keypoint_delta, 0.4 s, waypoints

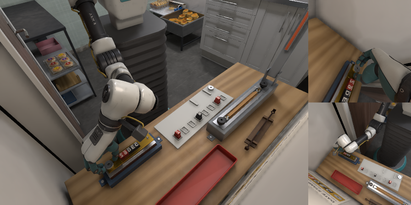R -173 472 207, 1 100 1, -77 1 -64, 28, tips 15 25 124, 24 69 125, 6 67 125, -10 43 56, -22 42 51. Base. Camera 551, -6 73 68, 100 8 0

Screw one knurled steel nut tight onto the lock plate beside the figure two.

R500500498461500522536500478t500498500i500501500m500502500r500497506l501497506 B500500500
